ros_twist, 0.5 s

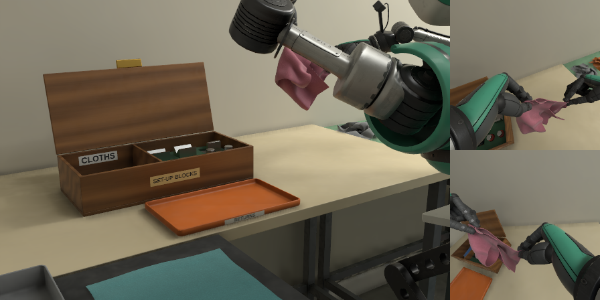R 545 -40 268, 0 84 -55, 100 0 0, 0, tips 15 40 125, 24 49 125, 6 49 125, -10 43 56, -22 42 51. L 558 84 347, 1 -41 -91, -100 0 -1, 0, tips 14 -35 126, 23 -49 125, 5 -51 127, -10 -43 56, -22 -41 51. Base. Camera -514 946 434, 82 -50 -27, -52 -85 -1

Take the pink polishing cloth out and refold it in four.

right_twist: {linear: {x: 0.003, y: -0.022, z: 0.080}, angular: {x: -0.46, y: -0.01, z: 0.00}}
right_gripper: {position: 0.000}
right_thumb: {thumb_x: 0.000, thumb_y: 0.000, thumb_z: 0.000}
right_index: {index_x: 0.000, index_y: 0.000, index_z: 0.000}
right_middle: {middle_x: 0.000, middle_y: 0.000, middle_z: 0.000}
right_ring: {ring_x: 0.000, ring_y: 0.000, ring_z: 0.000}
right_little: {little_x: 0.000, little_y: 0.000, little_z: 0.000}
left_twist: {linear: {x: 0.001, y: 0.014, z: -0.040}, angular: {x: -0.39, y: 0.00, z: 0.00}}
left_gripper: {position: 0.000}
left_thumb: {thumb_x: 0.000, thumb_y: 0.000, thumb_z: 0.000}
left_index: {index_x: 0.000, index_y: 0.000, index_z: 0.000}
left_middle: {middle_x: 0.000, middle_y: 0.000, middle_z: 0.000}
left_ring: {ring_x: 0.000, ring_y: 0.000, ring_z: 0.000}
left_little: {little_x: 0.000, little_y: 0.000, little_z: 0.000}
cmd_vel: {linear: {x: 0.000, y: 0.000}, angular: {z: 0.000}}
